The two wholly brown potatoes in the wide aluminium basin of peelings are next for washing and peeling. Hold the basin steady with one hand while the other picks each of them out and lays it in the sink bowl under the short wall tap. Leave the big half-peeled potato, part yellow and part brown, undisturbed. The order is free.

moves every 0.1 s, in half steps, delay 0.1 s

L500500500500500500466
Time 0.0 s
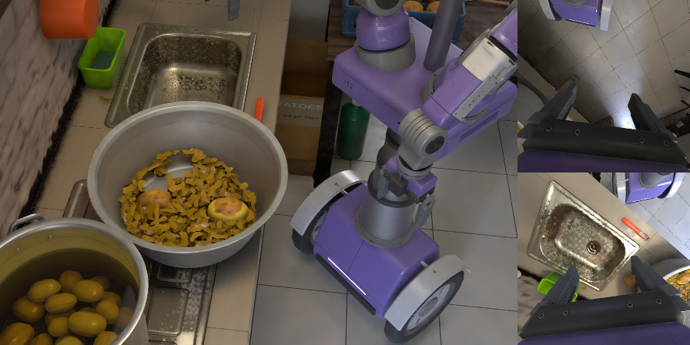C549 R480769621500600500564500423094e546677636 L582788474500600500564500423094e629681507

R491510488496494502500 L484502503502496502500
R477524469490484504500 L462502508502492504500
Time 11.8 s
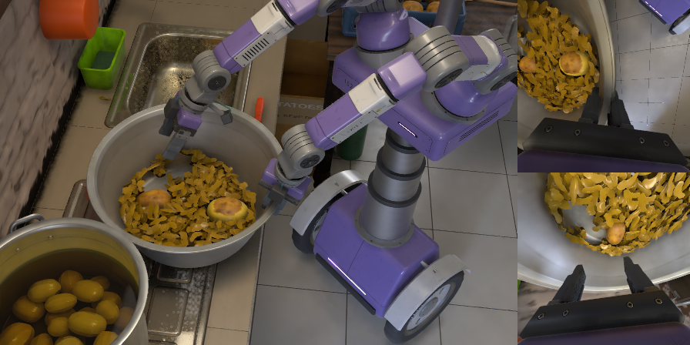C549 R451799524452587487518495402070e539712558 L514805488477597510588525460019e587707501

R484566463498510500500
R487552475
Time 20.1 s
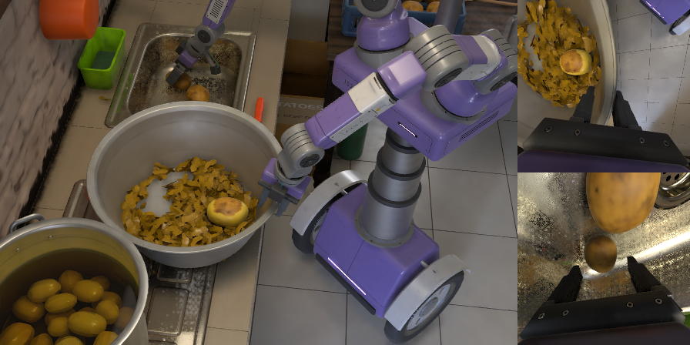C549 R442860663452586515460493409082e503743645 L514805488477597510589525461042e586707501

R509402488 L502498502500500500538
R511404483 L506480498
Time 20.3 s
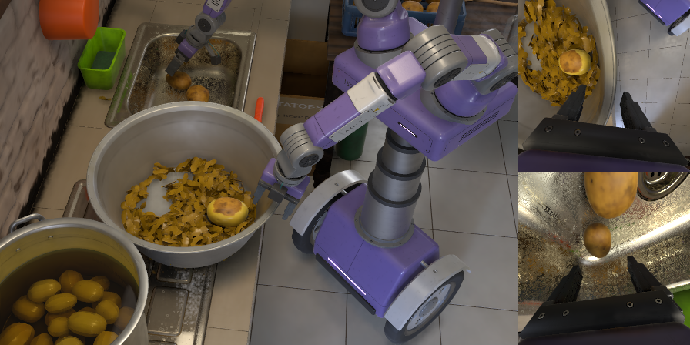C549 R442847661451586515460493409089e505727643 L514805488478597510589524461078e586706502

R511408481 L512458493
R511420481 L520438491
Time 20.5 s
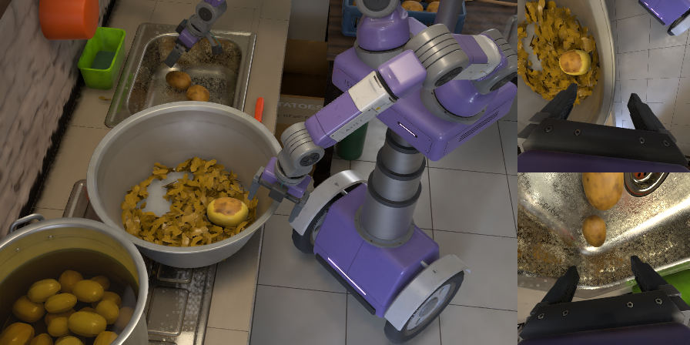C549 R444836659451586515460493409094e508718641 L515802487478597510589524461094e589704502

R509434486 L528428489
R506450490 L537434484
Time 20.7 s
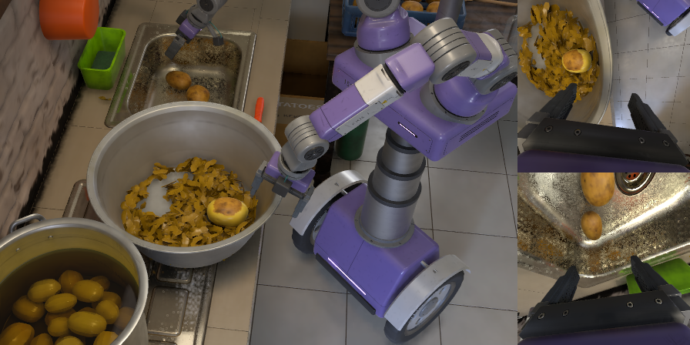C549 R445830658451586515460493409094e509714640 L516797486478597510589524461094e590702502

R504464494 L545448480
R502482496 L541464482
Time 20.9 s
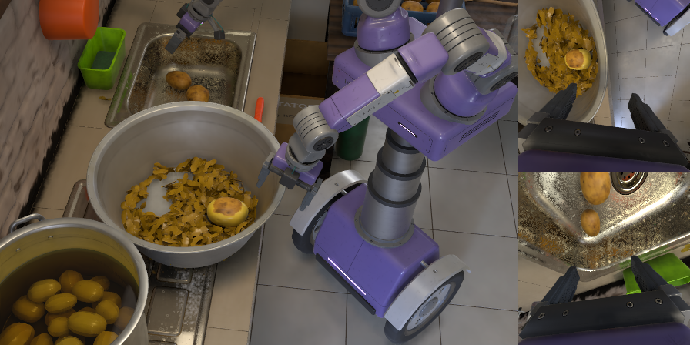C549 R446823657452586515460493409094e512708637 L522788484477597509589524461094e598695503

L531476487
L516488493
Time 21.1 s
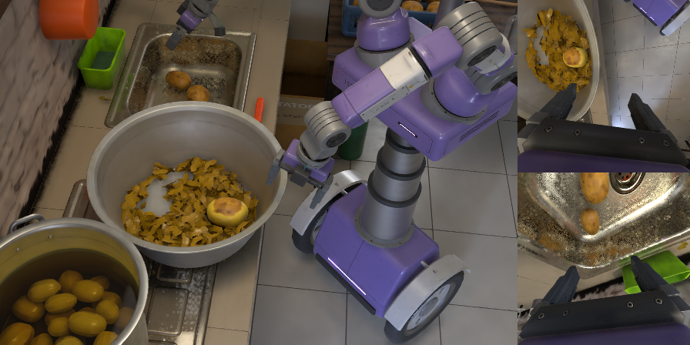C549 R446821656452586515460493409094e512707637 L525785483477597510589525461094e600694503

hold
hold
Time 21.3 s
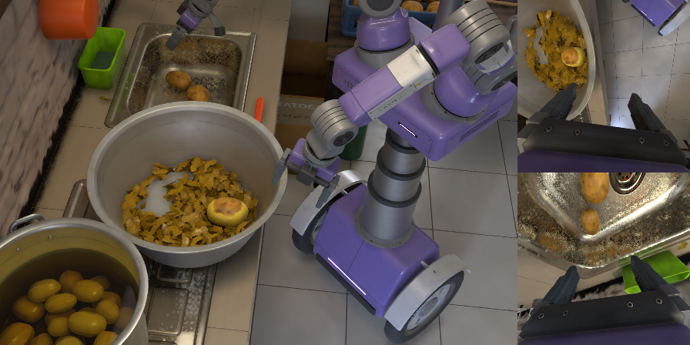C549 R446822656452586515460494409094e512707637 L527783482478597510589524461094e602693503

hold
hold
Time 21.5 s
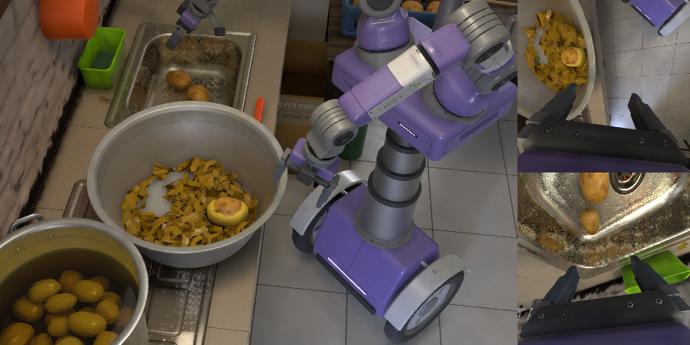C549 R446822656452586515460494409094e512707637 L527783482478597510589524461094e602693503

L500500500
hold
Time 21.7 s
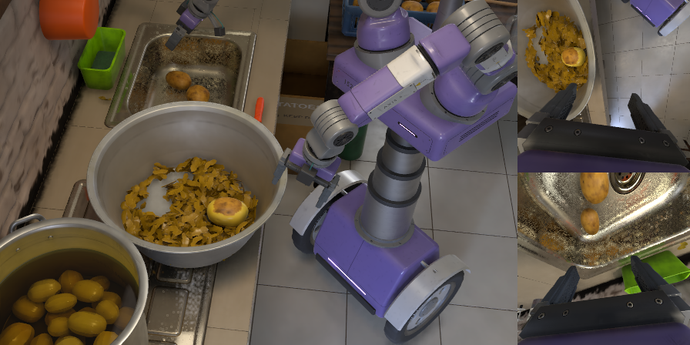C549 R446822656452586515460494409094e512707637 L527783482478597510589524461094e602693503

hold
hold
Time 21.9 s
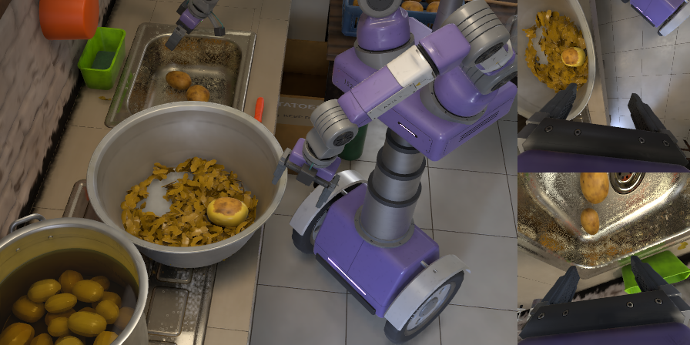C549 R446822656452586515460494409094e512707637 L527783482478597510589524461094e602693503

hold
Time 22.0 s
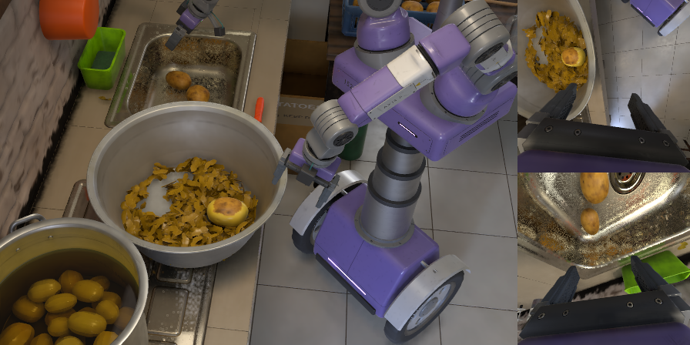C549 R446822656452586515460494409094e512707637 L527783482478597510589524461094e602693503

hold
hold
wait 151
done
